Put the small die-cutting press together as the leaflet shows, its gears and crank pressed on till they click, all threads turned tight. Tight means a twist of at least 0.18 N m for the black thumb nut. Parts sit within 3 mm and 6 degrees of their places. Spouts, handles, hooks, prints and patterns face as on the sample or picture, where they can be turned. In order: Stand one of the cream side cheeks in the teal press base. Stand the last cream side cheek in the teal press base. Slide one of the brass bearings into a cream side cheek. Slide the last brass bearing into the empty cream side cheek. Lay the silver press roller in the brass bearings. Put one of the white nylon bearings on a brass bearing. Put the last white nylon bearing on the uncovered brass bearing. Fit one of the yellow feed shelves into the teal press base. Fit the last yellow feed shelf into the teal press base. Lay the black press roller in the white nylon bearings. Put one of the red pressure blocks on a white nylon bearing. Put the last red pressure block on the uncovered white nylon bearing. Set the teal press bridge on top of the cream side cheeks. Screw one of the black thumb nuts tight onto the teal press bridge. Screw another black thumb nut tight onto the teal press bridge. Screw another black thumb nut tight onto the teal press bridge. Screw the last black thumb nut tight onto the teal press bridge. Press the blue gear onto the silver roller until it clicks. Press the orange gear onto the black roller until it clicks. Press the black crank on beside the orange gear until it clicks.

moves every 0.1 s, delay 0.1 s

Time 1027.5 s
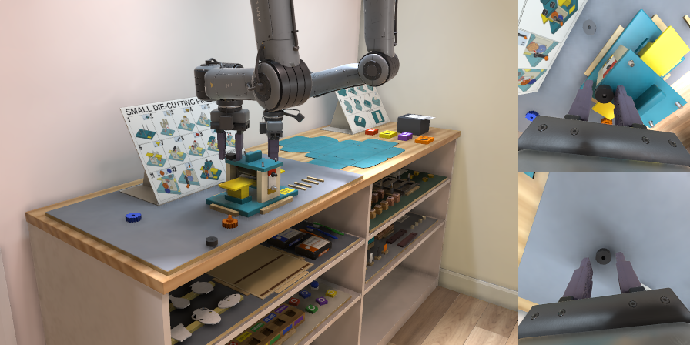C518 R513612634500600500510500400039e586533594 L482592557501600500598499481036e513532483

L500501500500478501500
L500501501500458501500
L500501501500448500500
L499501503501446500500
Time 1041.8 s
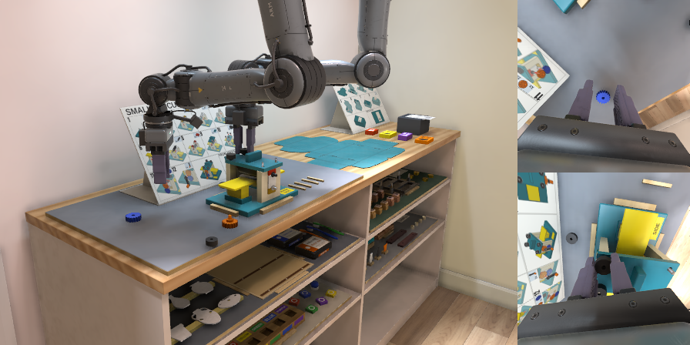C518 R491591568500600500590500456024e577534583 L443595521500600500502500400035e519530477

R500501499500555500500
R500501499500555500500
R500501499500556500500
R500501499500556500500
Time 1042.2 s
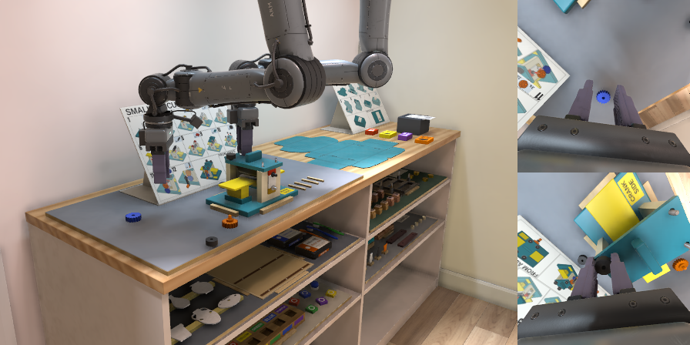C518 R491591568500600500537500407024e579534586 L443595521500600500502500400035e519530477

R500502499500556500500
R500502499500555500500
R500502499500555500500
R500502499500555500500
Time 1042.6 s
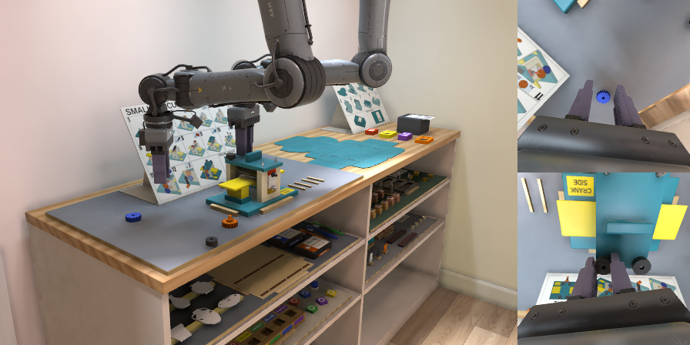C518 R491591568500600500456500410024e579534589 L443595521500600500502500400035e519530477

R500502499500555500500
R500502499500556500500
R500502499500556500500
R500502499500555500500
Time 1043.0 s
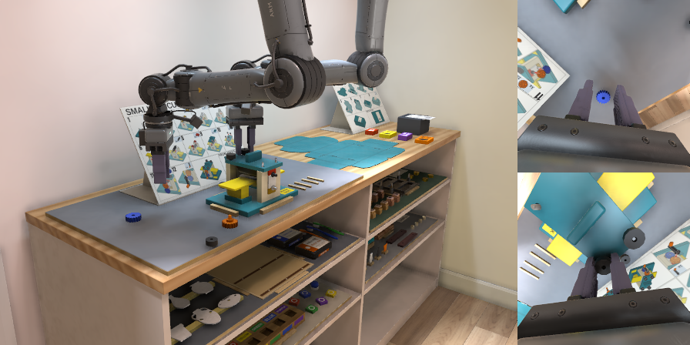C518 R491591568500600500401500483024e577534591 L443595521500600500502500400035e519530477

R500502499500555500500
R500502499500556499500
R500502499499556499500
R500502499500555500500
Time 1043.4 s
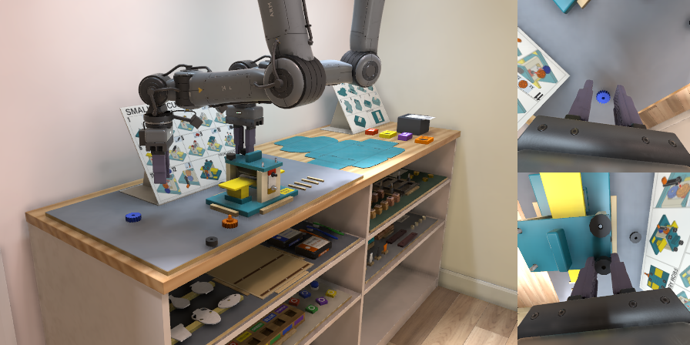C518 R491591568500600500422500562024e573534592 L443595521500600500502500400035e519530477

R500502499500555500500
R500502499500556500500e491499498
R500502499500556500500e494499498
R500502499500552500500
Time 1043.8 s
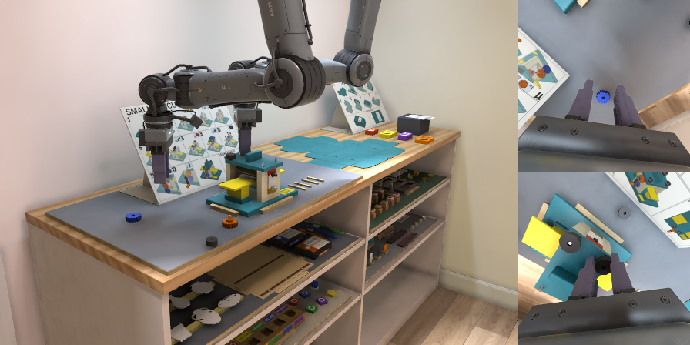C518 R491591568500600500493500600024e568533593 L443595521500600500502500400035e519530477

R500502499500533500500e496500498
hold
hold
hold
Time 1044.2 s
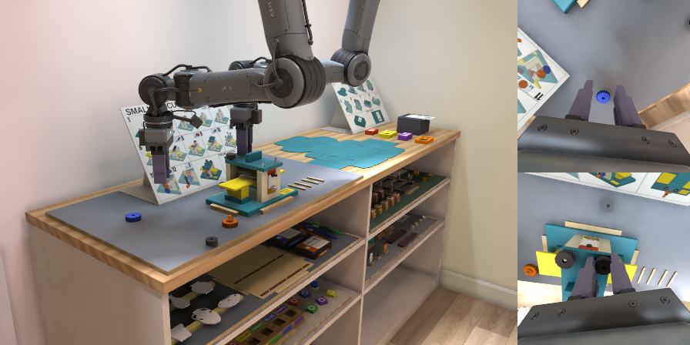C518 R491591568500600500532500595024e566533593 L443595521500600500502500400035e519530477

R500502499500500500511
hold
hold
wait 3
R499499500500488500500
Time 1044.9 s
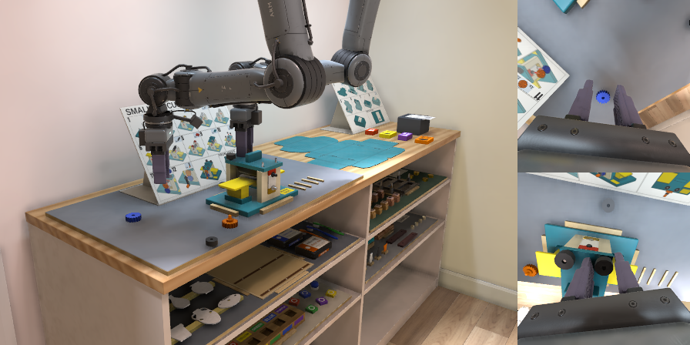C518 R491591568500600500532500595035e566533592 L443595521500600500502500400035e519530477

R499499500500467500500
R500500500500452500500
R501500500500447500500
R501500500500448500500
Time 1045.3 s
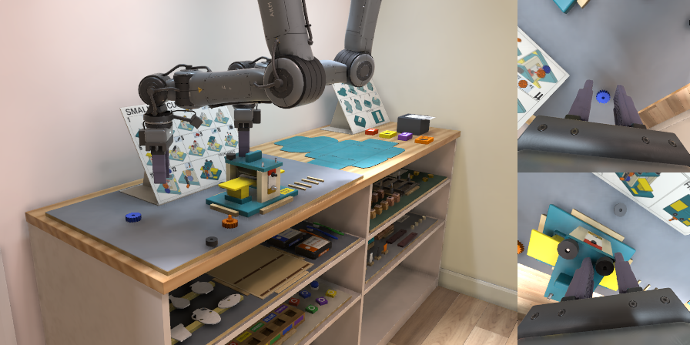C518 R491591568500600500490500599035e569533592 L443595521500600500502500400035e519530477

R500500500500448500500
R500500500499447500500
R500500500499447500500
R500500500500448500500
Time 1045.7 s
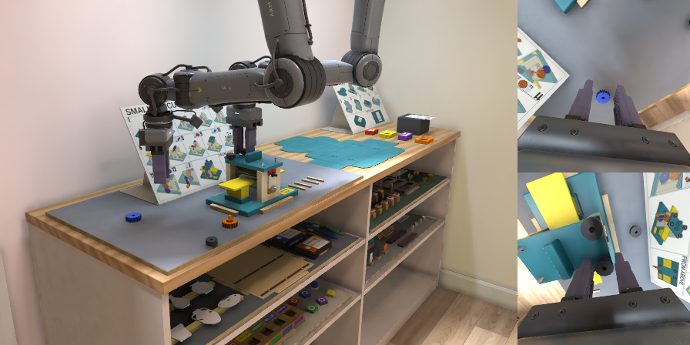C518 R491591568500600501428500569035e574534591 L443595521500600500502500400035e519530477

R500500500500448501500
R500500501499448500500
R500501500499448500500
R499500500500448500500
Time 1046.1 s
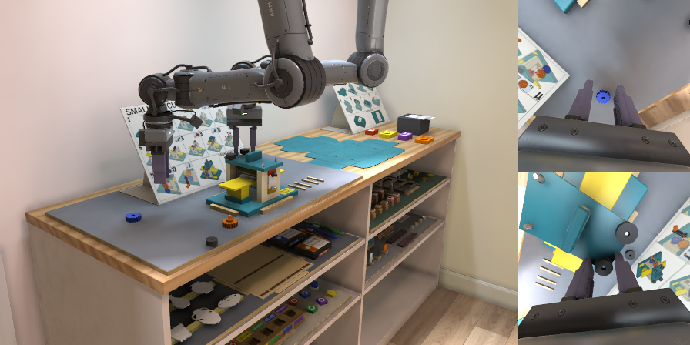C518 R491591568500600500401500487035e578534590 L443595521500600500502500400035e519530477

R500500500500448500500
R500500500500448500500
R500500500499448500500
R500500500499448500500
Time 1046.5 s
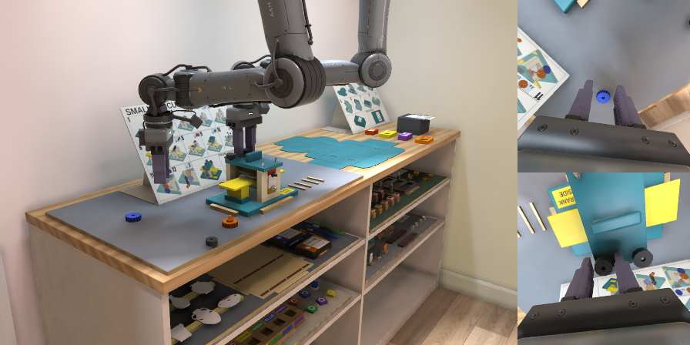C518 R491591568500600500440500420035e579534588 L443595521500600500502500400035e519530477

R500500500500447500500
R500500500500447500500
R499500500500448500500
R500500500500448500500
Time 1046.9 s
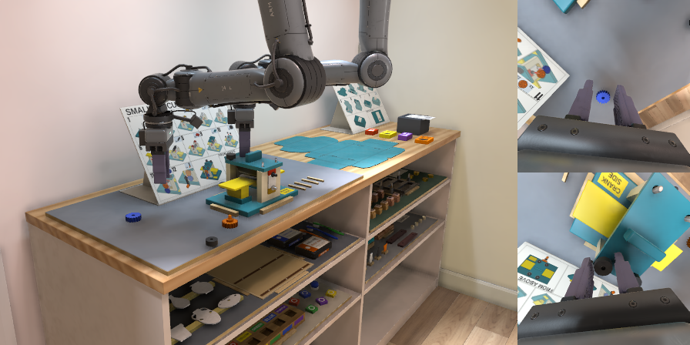C518 R491591568500600500517500401035e579534586 L443595521500600500502500400035e519530477

R500500500500448500500
R500500500500448500500
R500500500500448500500
R500500501500447500500
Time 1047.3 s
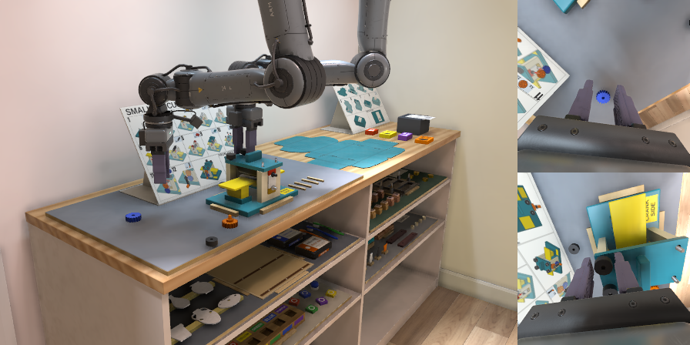C518 R491591568500600500582500443035e577534584 L443595521500600500502500400035e519530477

R500500500499448500500
R500500500500448500500e487499489
R500500500500448500500
R499500500500447500500e490499494
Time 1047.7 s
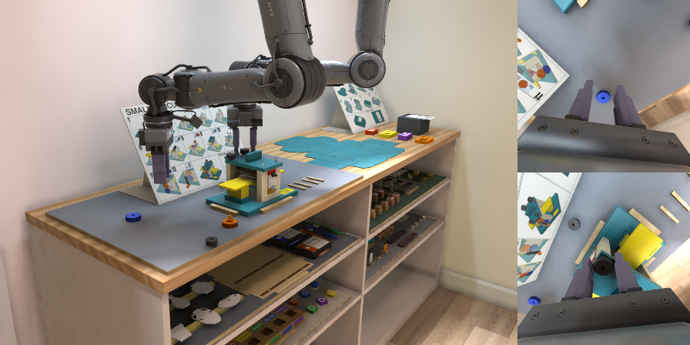C518 R491591568500600500598500519035e573534580 L443595521500600500502500400035e519530477

R500500499500447499500e497499498
R501500500500448499500e500500500
R501500500500448500500e500500500
R500500500500448500500e499500500
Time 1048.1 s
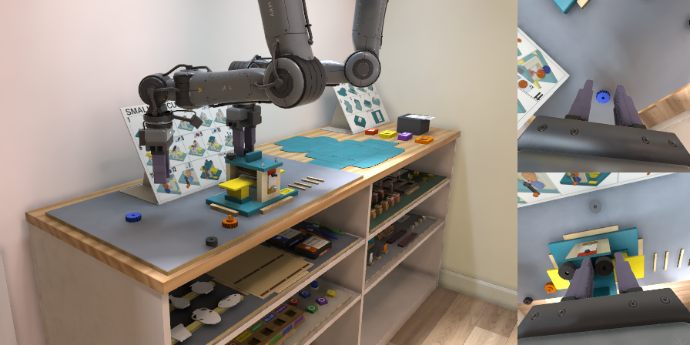C518 R491591568500600500554500584035e571533579 L443595521500600500502500400035e519530477

R500500500500448500500e500501500
R500500500500459500500
R500500500500480500500
hold
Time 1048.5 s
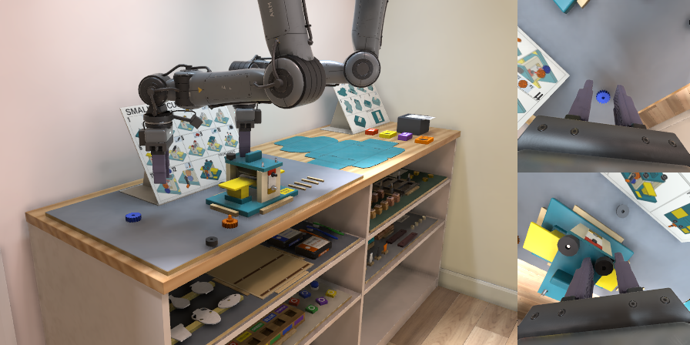C518 R491591568500600500485500599035e570533578 L443595521500600500502500400035e519530477

hold
hold
R500500500500500500465
hold
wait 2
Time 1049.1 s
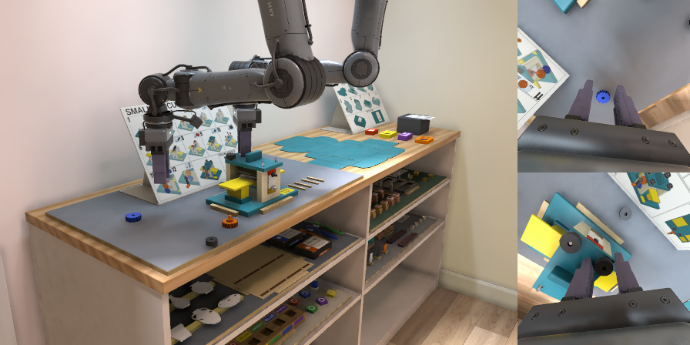C518 R491591568500600500480500598035e570533578 L443595521500600500502500400035e519530477

hold
hold
R500500500500513500500
R500500500500534500500
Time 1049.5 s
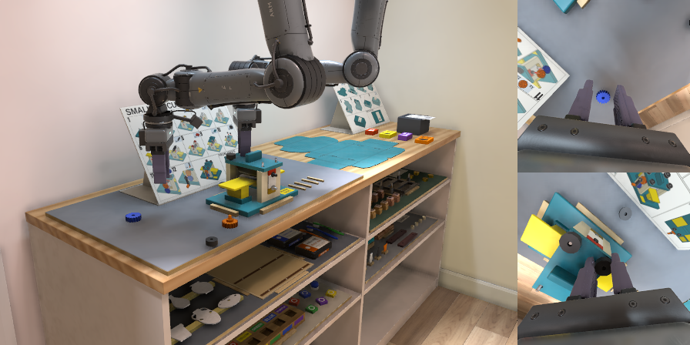C518 R491591568500600500483500598025e570533578 L443595521500600500502500400035e519530477

R500500500500548500500
R500500499500553500500
R500500499500554500500
R500500499500553500500
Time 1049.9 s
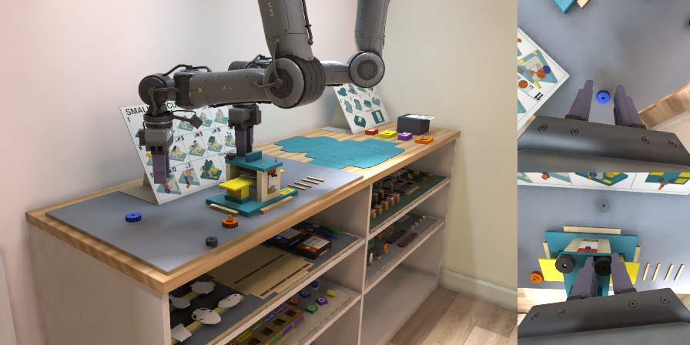C518 R491591568500600500552500585025e574534581 L443595521500600500502500400035e519530477

R500500499500553500500
R500500499500553500500
R500500499500554500500
R500500499500554500500
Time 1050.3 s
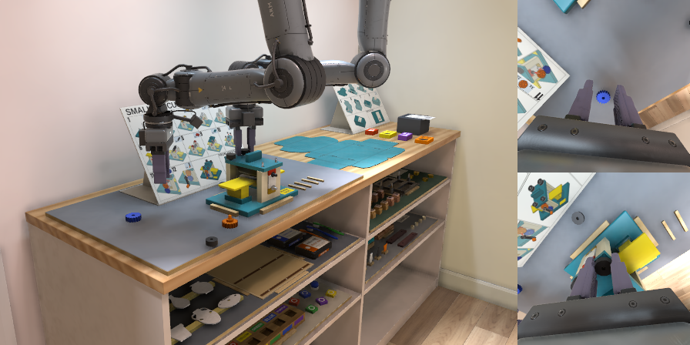C518 R491591568500600500598500521025e578534583 L443595521500600500502500400035e519530477

R500500499500553500500
R500500499500553500500
R500500499500553500500
R499500499500553499500
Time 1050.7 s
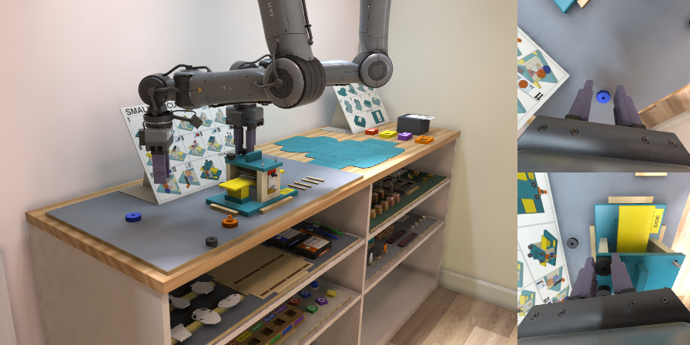C518 R491591568500600500582500443025e580534586 L443595521500600500502500400035e519530477

R499500499500553499500
R499500499500553500500
R499500499500553501500
R499500499500554501500
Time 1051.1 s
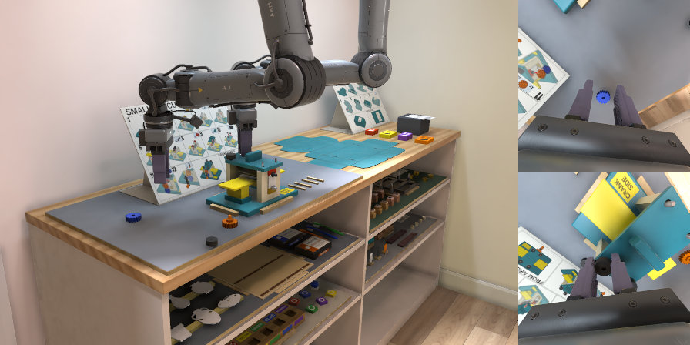C518 R491591568501600500526500403025e579534588 L443595521500600500502500400035e519530477

R499500499500554500500
R499500499500553500500
R499500499500553500500
R499500499500553500500e488500503
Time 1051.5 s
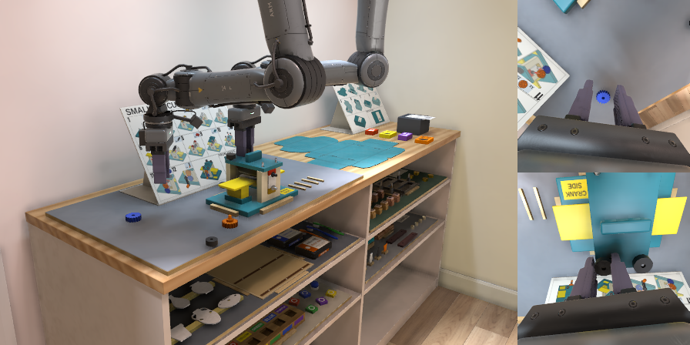C518 R491591568500600500439500421025e577534590 L443595521500600500502500400035e519530477

R499500500500553500500
R499500500500553500500
R499500500500554500500
R500501500500553500500
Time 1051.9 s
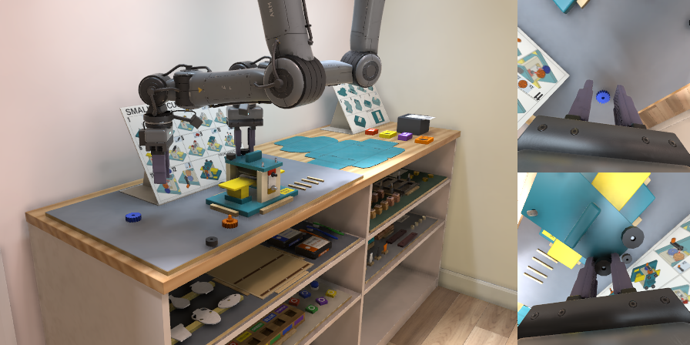C518 R491591568500600500401500490025e573534591 L443595521500600500502500400035e519530477

R500501500500553500500
R500501500500553500500e491499500
R500501500500554499500e497500499
R500501499500553499500e500500499
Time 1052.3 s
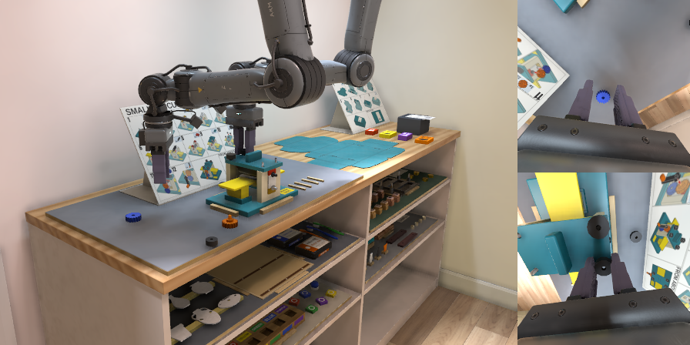C518 R491591568500600500424500565025e568533592 L443595521500600500502500400035e519530477

R500501499500553500500e500500499
R500501499500553500500e499500499
R500501499500554500500e498500499
R500501499500553500500e496499500
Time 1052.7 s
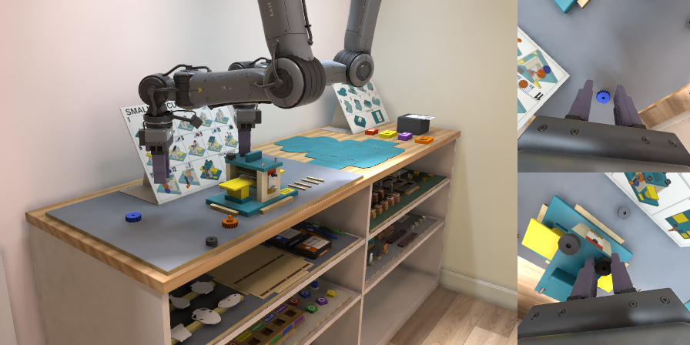C518 R491591568500600500485500599025e568533592 L443595521500600500502500400035e519530477

R500501499500541500500
R500501499500520500500e499500499
hold
hold
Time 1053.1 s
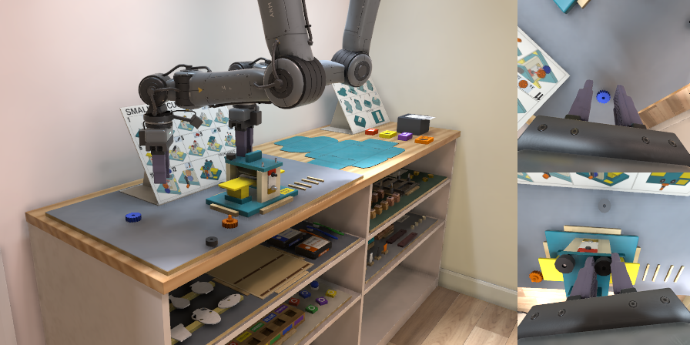C518 R491591568500600500542500591025e566533592 L443595521500600500502500400035e519530477

hold
R500501499500499500510
hold
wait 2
R500500499
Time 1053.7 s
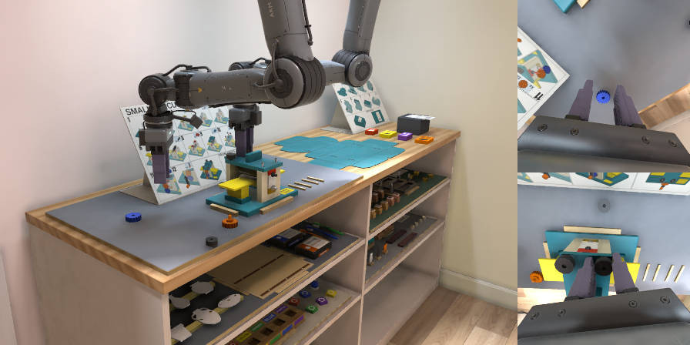C518 R491592568500600500542500591035e567533592 L443595521500600500502500400035e519530477

hold
R500500500500488500500
R500500500500466500500
R500500500500451500500
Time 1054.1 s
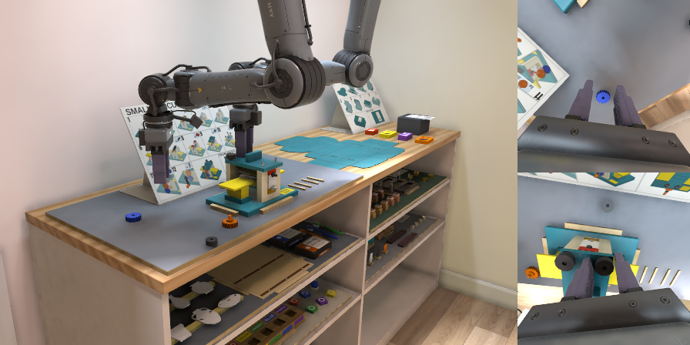C518 R491592568500600500529500596035e567533592 L443595521500600500502500400035e519530477

R500500500500447500500
R500500500500447500500
R500500500500447500500
R500500500499447500500
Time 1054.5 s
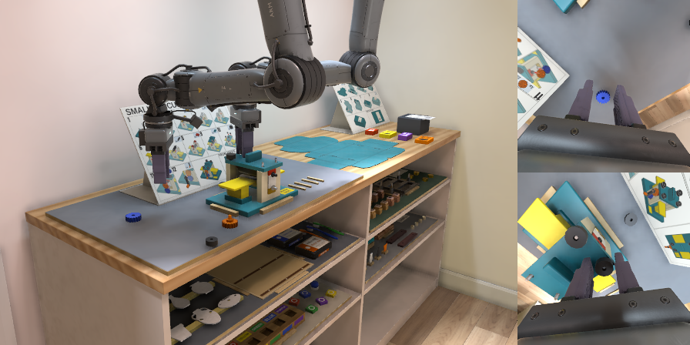C518 R491592568500600500451500587035e572534591 L443595521500600500502500400035e519530477

R500500500499447500500
R501500500500447501500
R500500500500447501500
R500500500500447500500
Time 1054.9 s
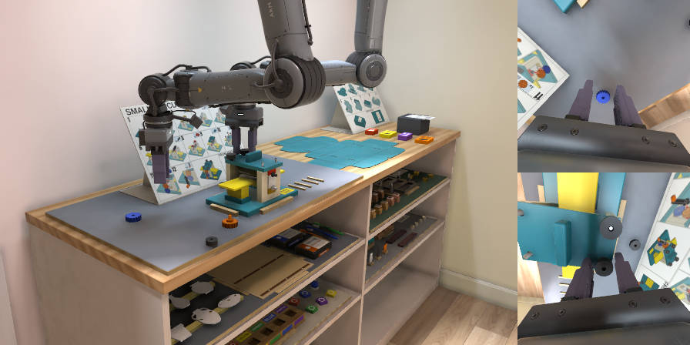C518 R491592568500600500403500524035e576534591 L443595521500600500502500400035e519530477

R500500500499447500500
R500500500499447500500
R500500500500447500500
R500500500500447500500
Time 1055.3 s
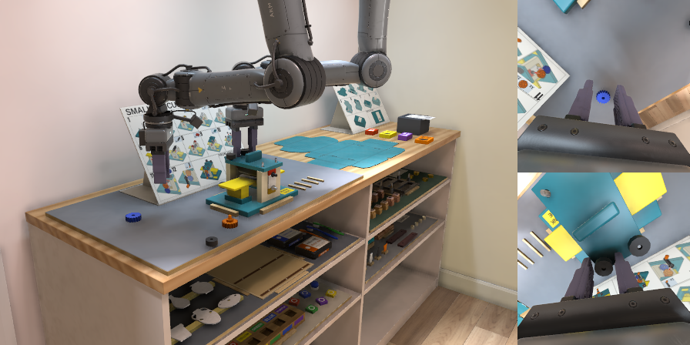C518 R491592568500600500416500446035e579534589 L443595521500600500502500400035e519530477

R500500500500446500500
R500500500500446500500
R500500500500447500500
R500500500500447500500
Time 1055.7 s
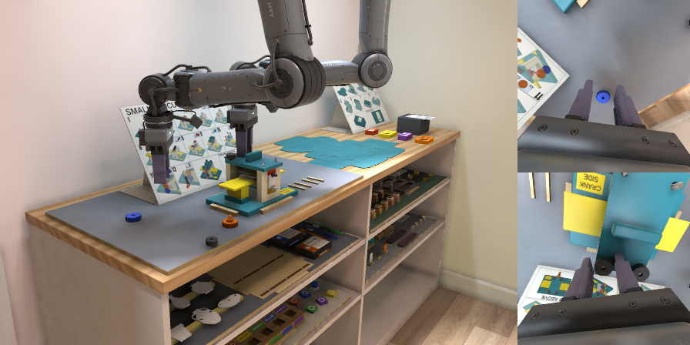C518 R491592568500600500482500402035e579534587 L443595521500600500502500400035e519530477

R500500500500447500500
R500500500500447500500
R500500500500446499500
R500500500500447499500
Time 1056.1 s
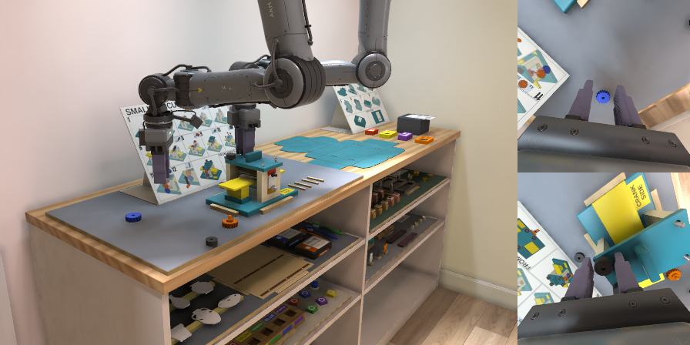C518 R491592568500600500550501414035e578534585 L443595521500600500502500400035e519530477

R499500500499447500500e489499491
R500500500499447500500
R500500500500447500500
R500500500500447500500
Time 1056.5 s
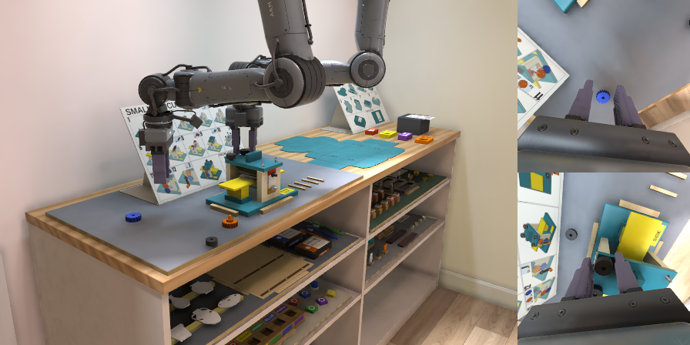C518 R491592568500600500599500487035e574534581 L443595521500600500502500400035e519530477

R500500500500447500500
R500500499500447500500e495500497
R500500500500447500500e499500500
R500500500500447500500e501500500
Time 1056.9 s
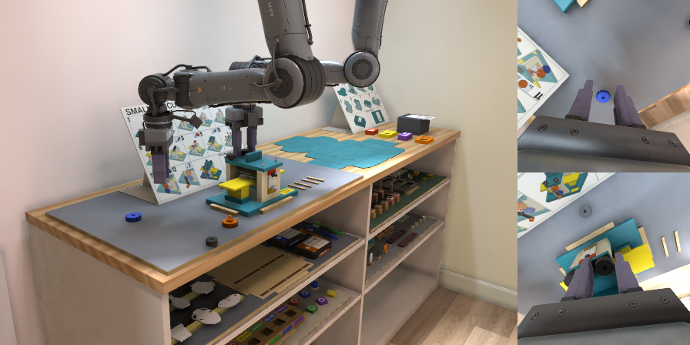C518 R491592568500600500577500563035e571533579 L443595521500600500502500400035e519530477

R500500500500446500500e500500500
R500500500500446500500e501500500
R500500500500447500500e501500500
R500500500500447500500e500500500
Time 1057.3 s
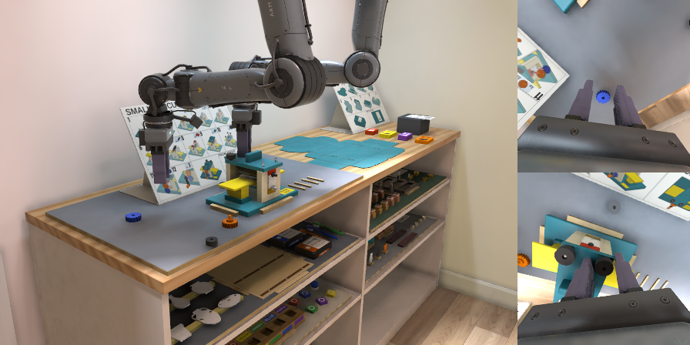C518 R491592568500600500507500600035e571533579 L443595521500600500502500400035e519530477

R500500500500446500500e499500499
R500500500500458500500
R500500500500480500500
hold
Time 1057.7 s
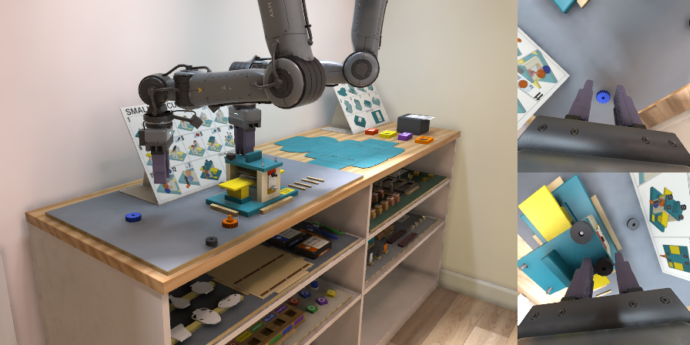C518 R491592568500600500443500582035e570533579 L443595521500600500502500400035e519530477

hold
R500500500500501500465
hold
hold
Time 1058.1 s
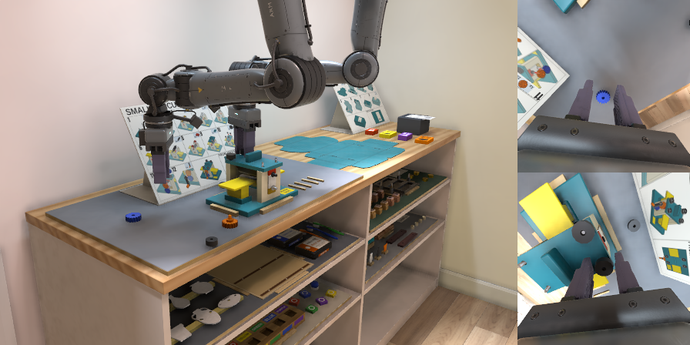C518 R491592568500600500442500582035e570533579 L443595521500600500502500400035e519530477

hold
hold
hold
R500500500500504500500
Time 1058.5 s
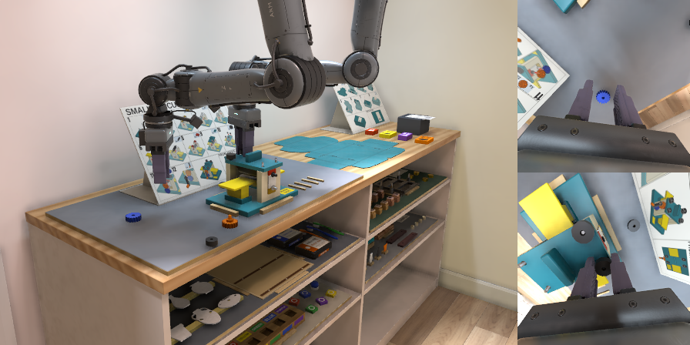C518 R491592568500600500443500582025e570533579 L443595521500600500502500400035e519530477

R500500500500523500500
R500500500500544500500
R500500500500553500500
R500500500500555500500
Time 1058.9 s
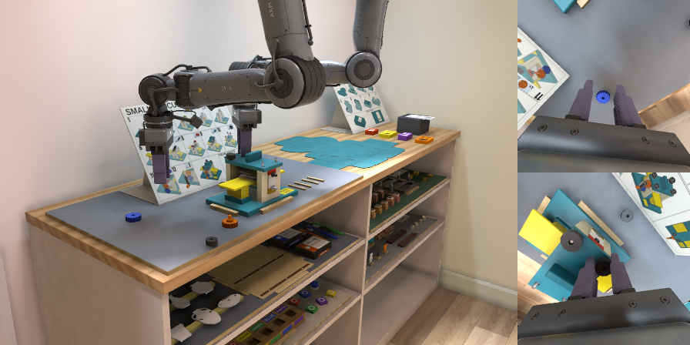C518 R491592568500600500484500599024e572534580 L443595521500600500502500400035e519530477

R500500500500555500500
R500500499500555500500
R500500499500555500500
R500500499500555500500
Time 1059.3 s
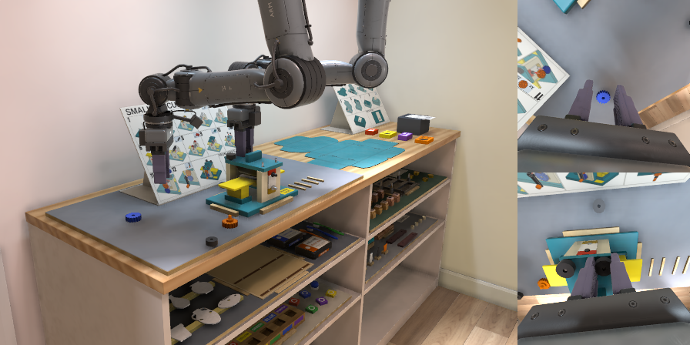C518 R491592568500600500563500578024e576534583 L443595521500600500502500400035e519530477

R500500499500555500500
R500500499500554500500
R500501499500554500500
R500501499500555500500
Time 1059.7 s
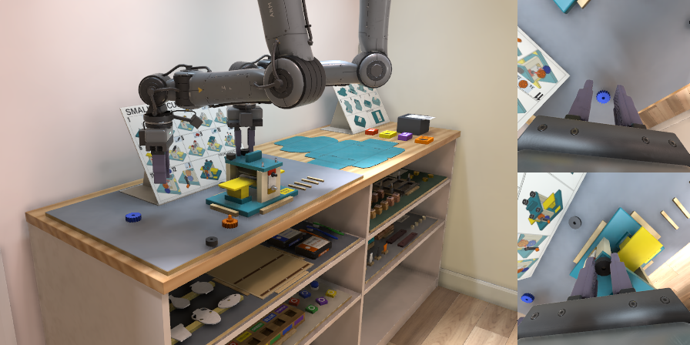C518 R491592568500600500600500506024e579534585 L443595521500600500502500400035e519530477

R500501499500555500500
R500501499500555500500 L500500500
R499501499500555500500
R499501499500554500500
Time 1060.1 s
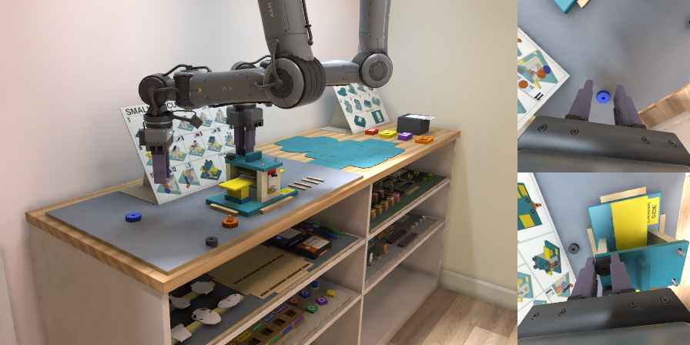C518 R491592568500600500571500429024e580534588 L443595521500600500502500400035e519530477

R499501499500555500500
R499501499500555500500
R499501499500555500500
R499501499500555500500
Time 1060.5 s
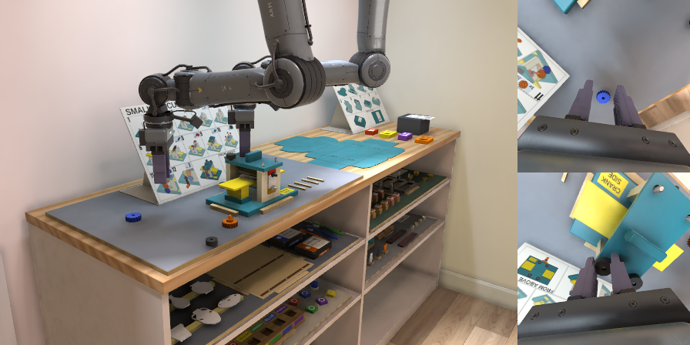C518 R491592568500600500506500400024e578534590 L443595521500600500502500400035e519530477

R499501499500555500500e488499502
R499501499500554500500
R499501499500555500500
R499501499500555500500
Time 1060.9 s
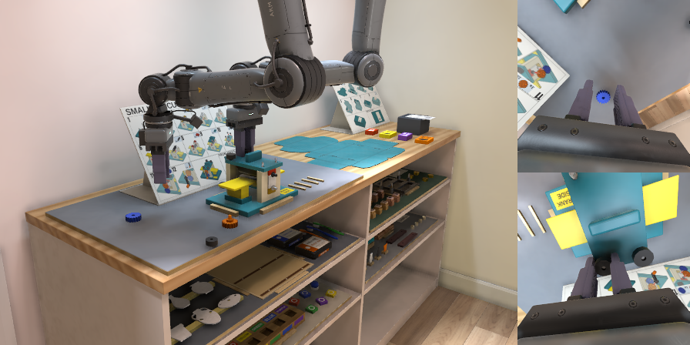C518 R491592568500600500423500436024e574534591 L443595521500600500502500400035e519530477

R499501499500555500500
R499501499500555500500
R500501500500555500500e492500499
R500501500500555500500e498500498
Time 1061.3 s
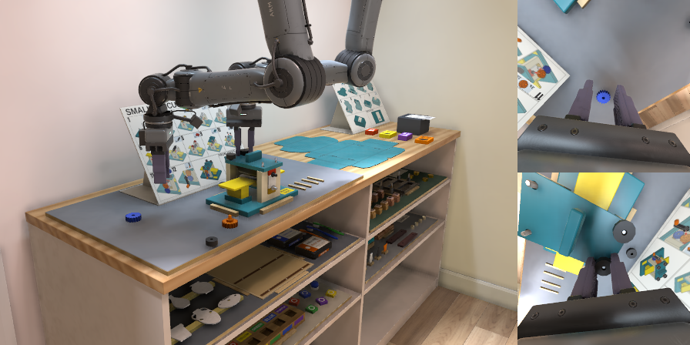C518 R491592568500600500401500515024e569533591 L443595521500600500502500400035e519530477

R500501500500555500500e500500498
R500501500500555500500e500501498
R500501499500555500500e500501498
R500502499500551500500e501501498
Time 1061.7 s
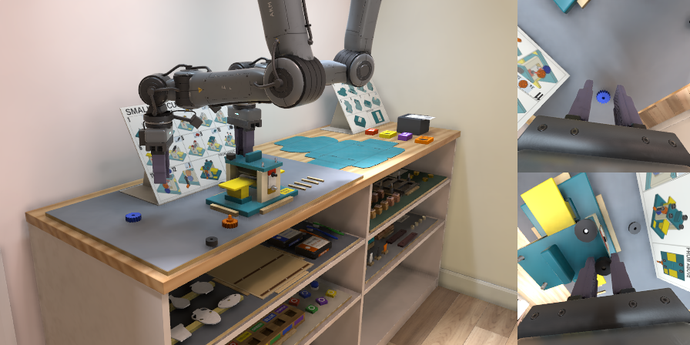C518 R491592568500600500445500583024e568533591 L443595521500600500502500400035e519530477

R500502499500532500500
R500502499500512500500
hold
hold
